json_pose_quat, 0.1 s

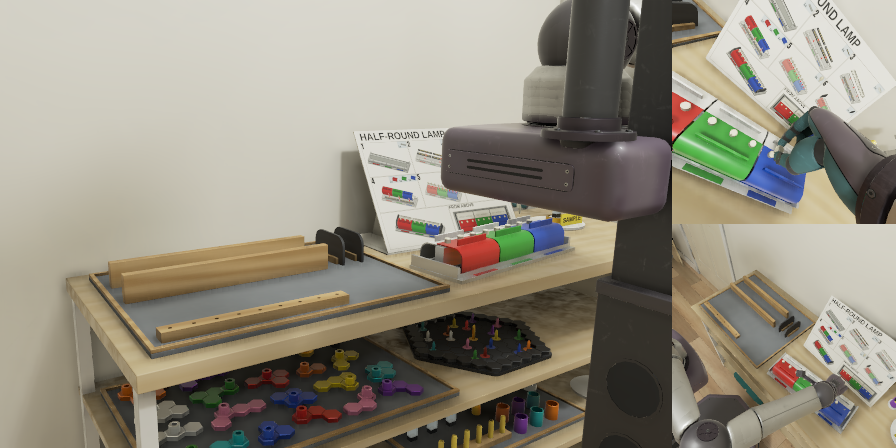R 464 -388 119, 0 0 -100, 100 9 0, 2, tips 15 35 125, 16 58 126, 6 45 65, -10 41 58, -21 41 52. Base. Camera -440 708 369, 81 -54 -22, -55 -83 1
{"arm": {"position": [0.464, -0.388, 0.119], "rotation": [0.001, -0.675, -0.737, 0.001], "gripper": 0.002, "thumb": [0.015, 0.035, 0.125], "index": [0.016, 0.058, 0.126], "middle": [0.006, 0.045, 0.065], "ring": [-0.010, 0.041, 0.058], "little": [-0.021, 0.041, 0.052]}, "base": [0.000, 0.000, 0.000]}

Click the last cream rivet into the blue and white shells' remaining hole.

{"arm": {"position": [0.473, -0.457, 0.115], "rotation": [0.002, -0.671, -0.741, 0.001], "gripper": 0.000, "thumb": [0.015, 0.043, 0.122], "index": [0.017, 0.050, 0.124], "little": [-0.021, 0.040, 0.053]}}
